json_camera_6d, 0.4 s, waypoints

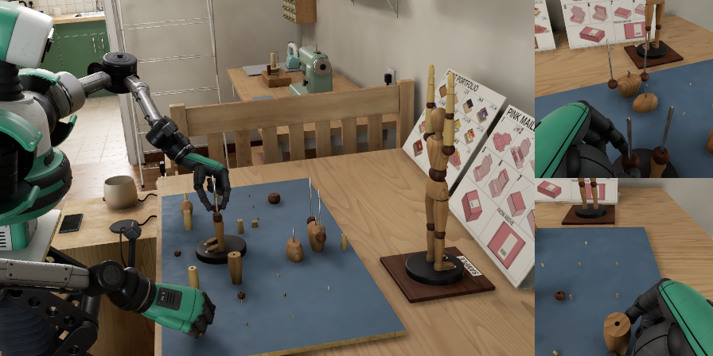R -130 257 1113, 16 55 82, 98 0 -20, 13, tips 15 26 124, 15 66 126, 6 43 74, -10 40 66, -22 39 60. L -119 62 1409, 15 97 -20, -98 12 -13, 7, tips 16 -31 124, 16 -62 125, 7 -45 62, -10 -43 56, -22 -41 51. Base. Camera 679, -7 -93 -36
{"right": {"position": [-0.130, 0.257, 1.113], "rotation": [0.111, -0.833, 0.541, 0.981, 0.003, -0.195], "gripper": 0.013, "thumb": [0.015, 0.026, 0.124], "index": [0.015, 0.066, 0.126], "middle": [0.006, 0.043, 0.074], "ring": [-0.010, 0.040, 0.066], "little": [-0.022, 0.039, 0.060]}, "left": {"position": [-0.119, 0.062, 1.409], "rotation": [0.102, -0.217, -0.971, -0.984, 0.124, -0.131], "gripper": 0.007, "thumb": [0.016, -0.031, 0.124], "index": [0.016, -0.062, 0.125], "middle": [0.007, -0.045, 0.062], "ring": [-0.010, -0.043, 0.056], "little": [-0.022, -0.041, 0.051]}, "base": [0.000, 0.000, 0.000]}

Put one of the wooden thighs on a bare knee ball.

{"right": {"position": [-0.130, 0.257, 1.113], "rotation": [0.110, -0.833, 0.541, 0.981, 0.003, -0.195], "gripper": 0.000, "thumb": [0.016, 0.040, 0.122], "index": [0.017, 0.054, 0.122], "middle": [0.006, 0.043, 0.071], "ring": [-0.010, 0.040, 0.063], "little": [-0.021, 0.039, 0.058]}, "left": {"position": [-0.119, 0.069, 1.411], "rotation": [0.102, -0.216, -0.971, -0.983, 0.126, -0.131], "gripper": 0.009, "thumb": [0.016, -0.030, 0.124], "index": [0.016, -0.063, 0.125], "middle": [0.007, -0.045, 0.062], "ring": [-0.010, -0.043, 0.056], "little": [-0.022, -0.041, 0.051]}, "base": [0.000, 0.000, 0.000]}
